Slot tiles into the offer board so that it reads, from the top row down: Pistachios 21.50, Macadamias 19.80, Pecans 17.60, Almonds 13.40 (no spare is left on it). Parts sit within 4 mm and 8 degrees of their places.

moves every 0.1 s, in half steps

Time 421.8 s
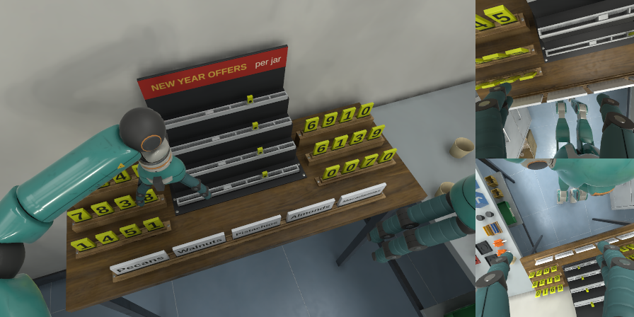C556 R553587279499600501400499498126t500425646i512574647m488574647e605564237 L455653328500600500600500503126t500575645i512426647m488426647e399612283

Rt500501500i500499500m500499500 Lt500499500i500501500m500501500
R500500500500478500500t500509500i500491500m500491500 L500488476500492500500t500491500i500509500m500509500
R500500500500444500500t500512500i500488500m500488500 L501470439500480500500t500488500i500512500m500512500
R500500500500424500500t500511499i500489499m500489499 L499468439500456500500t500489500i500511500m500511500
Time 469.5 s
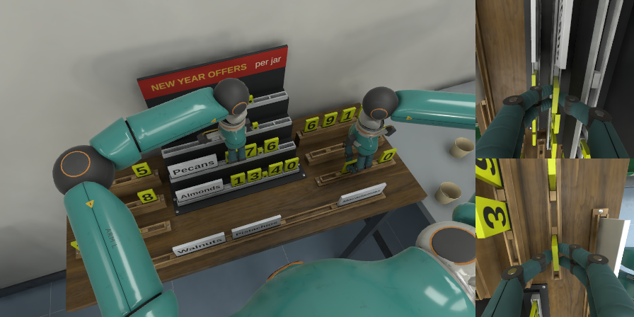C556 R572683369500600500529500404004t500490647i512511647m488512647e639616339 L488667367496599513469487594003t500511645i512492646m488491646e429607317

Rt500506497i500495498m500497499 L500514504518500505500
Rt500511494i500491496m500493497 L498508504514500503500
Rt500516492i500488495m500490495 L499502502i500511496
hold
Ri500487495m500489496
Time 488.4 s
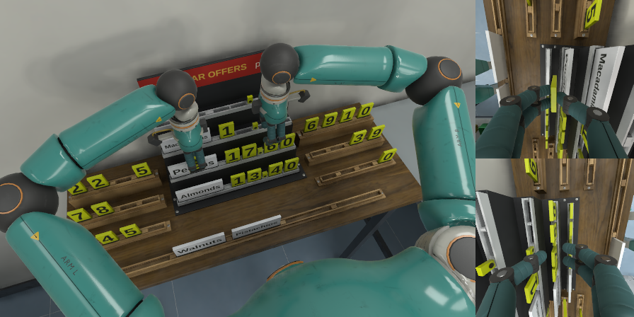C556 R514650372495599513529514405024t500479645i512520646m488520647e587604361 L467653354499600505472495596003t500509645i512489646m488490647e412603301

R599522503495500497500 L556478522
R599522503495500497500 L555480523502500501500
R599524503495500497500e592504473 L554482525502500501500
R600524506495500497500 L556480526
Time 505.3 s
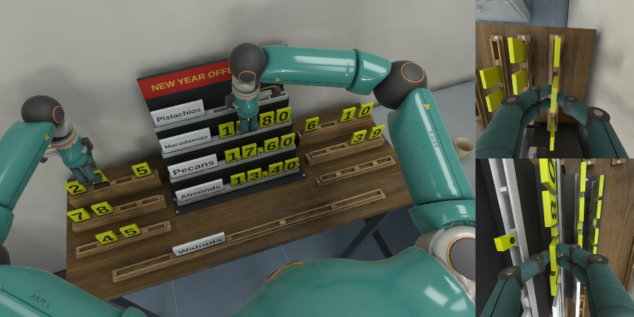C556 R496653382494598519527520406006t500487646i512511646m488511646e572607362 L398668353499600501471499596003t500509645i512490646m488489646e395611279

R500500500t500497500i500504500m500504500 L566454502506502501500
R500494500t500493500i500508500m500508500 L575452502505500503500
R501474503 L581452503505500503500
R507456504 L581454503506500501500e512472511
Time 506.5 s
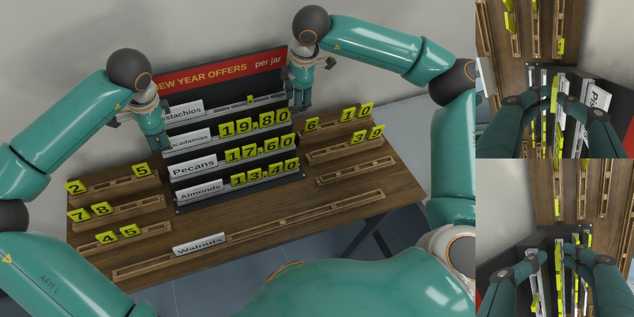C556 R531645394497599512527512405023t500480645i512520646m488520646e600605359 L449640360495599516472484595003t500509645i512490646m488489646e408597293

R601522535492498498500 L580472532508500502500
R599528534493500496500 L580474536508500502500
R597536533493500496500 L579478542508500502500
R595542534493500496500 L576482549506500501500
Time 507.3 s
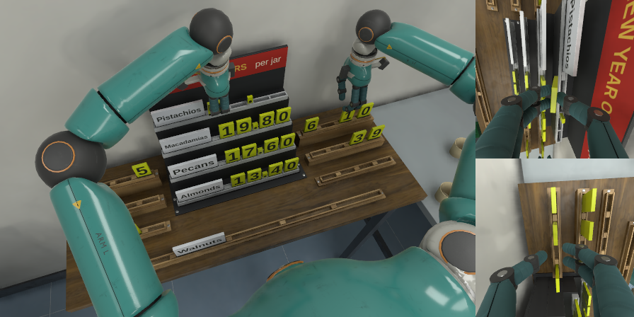C556 R572663407499600501528501404023t500480645i512520646m488520646e622613352 L480632380493597525473474593003t500509645i512490646m488489646e434593314

R527524509 L518502527
hold
R500500500
hold
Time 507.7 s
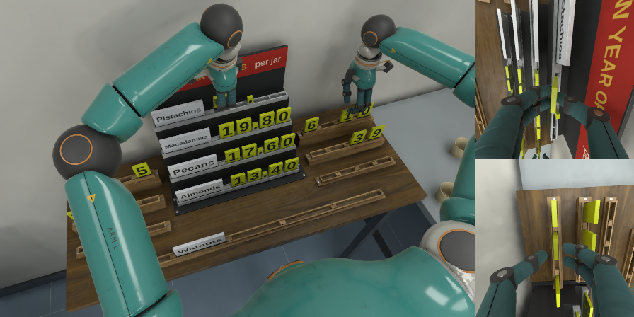C556 R575666409500600501528501404023t500480645i512520646m488520646e623614352 L483633384492596527473472592003t500509645i512490646m488489646e438593315

R500504500t500503500i500496500m500497500 L499502502
R499518497498500499500t500504500i500495500 L497510510496498498500
R500530496m500496500 L496518516493496496500
R502532496497500501500t500504500i500495500m500496500 L497520514
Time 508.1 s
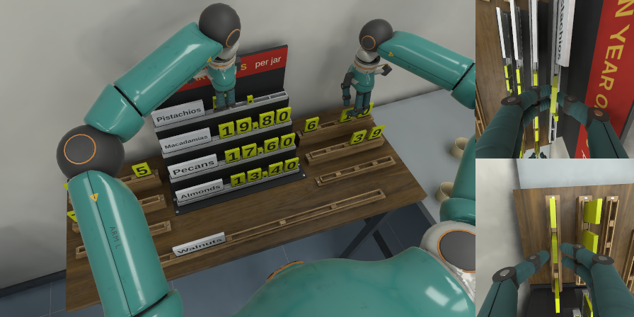C556 R575669408501600500528500404016t500483645i512516646m488517646e623615352 L482635386493597524471475592003t500509645i512490646m488489646e439594317

R501524498t500504500i500495500 L499518506
R500514500i500495500m500496500 L499516502
R498508499t500504501i500495500m500496501 L497514501502500501500
Rt500504501i500495500 L498510504510500503500
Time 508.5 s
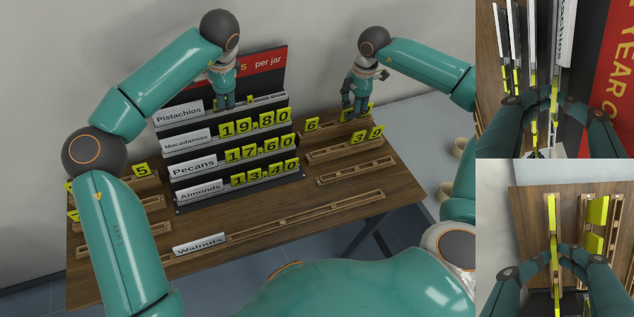C556 R575673408500600499528499404007t500487645i512510647m488513646e624616352 L482638387493597524471475592003t500509645i512490646m488489646e438596317

Rt500502500i500495500m500496500 L498508508520500505500e485492490
Rt500499500i500500499m500494500 L497508510523500507500
Rt500499499 L496510512521500506500
Rt500508497i500495498m500497498 L498506508514500503500
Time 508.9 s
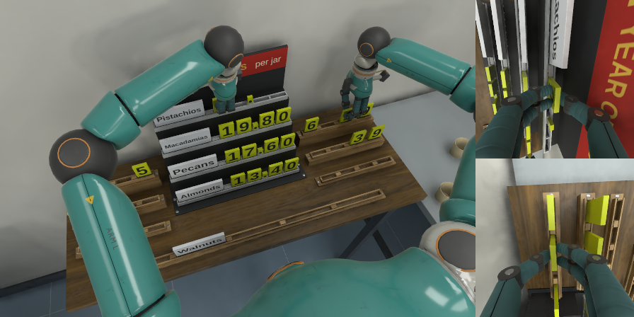C556 R575673408500600499528499404006t500486646i512510647m488509647e624617352 L481640389489592538473460588003t500511645i512490645m488490645e435595315

Rt500515494i500490497m500495497
Rt500519492i500487495m500492495 L498502504m500508498
Rt500516493i500487495m500489495
R499496502i500486494 Lt500488495i500507498m500506498
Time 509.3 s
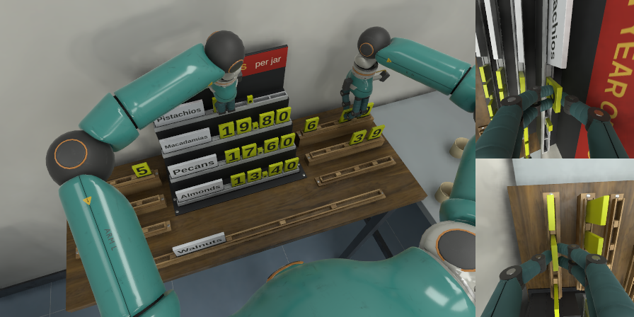C556 R575673408500600499528499404002t500490645i512509647m488510647e624617352 L481640389488591540473458587003t500511646i512491645m488491645e434595315

R499480502 Lt500496498i500502499m500502499
R496462498 Lt500501500i500499500m500499500
R481454488503500499500 Lt500502499i500498500m500498500
R463456477504500500500 L499500502t500502499i500496500m500496500
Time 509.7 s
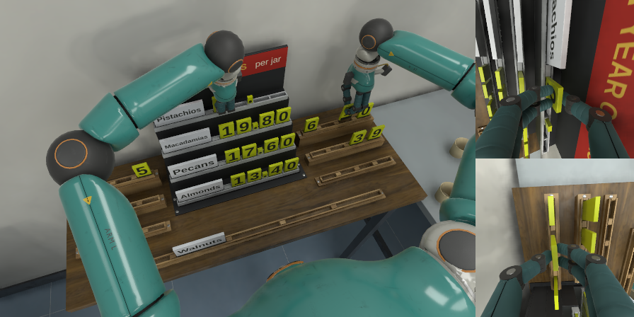C556 R574667407500600500528500404002t500490645i512509647m488510647e623614352 L481640389488591540473458587008t500514646i512490645m488489645e434595315

R449456468506498501500e495478497 L500498500t500503499i500496500m500496500
R443454462507498504500e492472498 L500494500t500506500i500493501m500492501
R441452461507500504500e485476504 L500474500t500505500i500495501m500495501
R440454463506500501500 L496456496t500503500i500496501
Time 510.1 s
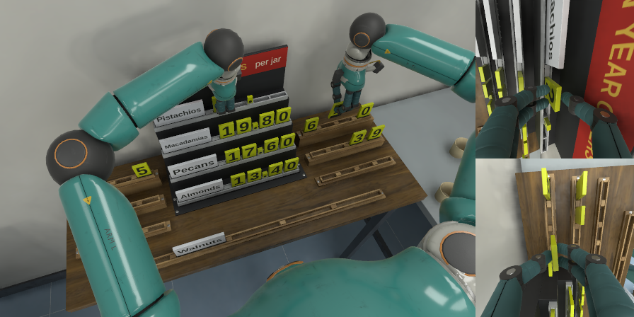C556 R562657399498600506529506404002t500490645i512509647m488510647e621609352 L481638389488591540473458587019t500519646i512484646m488483646e435595315

R438456462506500501500 L476454481496500500500m500499501
R436458463505500503500 L449466463490500497500
R433458464505500503500 L432478448487500495500
R432458466506500501500 L422492441486500497500t500499500
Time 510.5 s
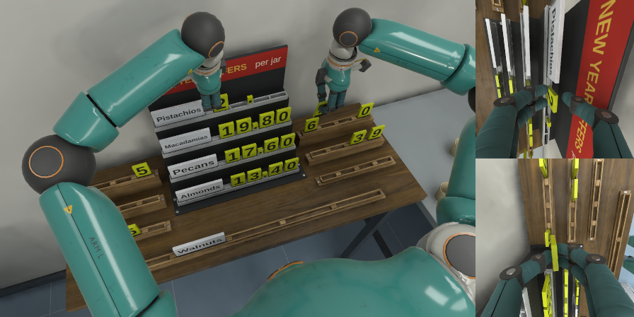C556 R548647391497599510529511405002t500490645i512509647m488510647e615606354 L472630382490593535472464589021t500520646i512482646m488482647e428592309

R430460469508500502500 L421508440486500497500
R429462471507500504500 L421520442484500496500
R426466474505500503500 L421534447482500495500e442514451
R424468477505500503500 L422544454484500496500
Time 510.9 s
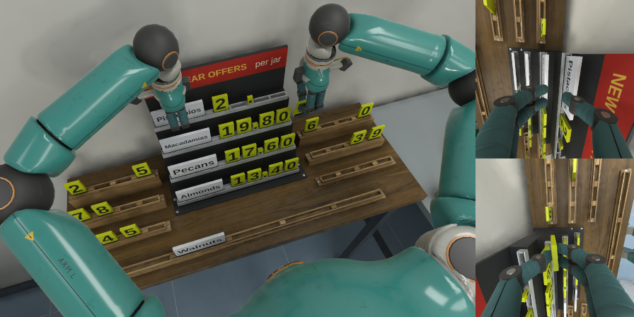C556 R532639385496599515528516405002t500490645i512509647m488510647e604602357 L455634369493597524471475592020t500519645i512482646m488482647e414594298

R421472483508500502500 L424554464485500495500
R420476489508500502500 L426564469484500496500
R419480497508500502500 L428570479484500496500
R419482504507500504500 L432572488485502495500
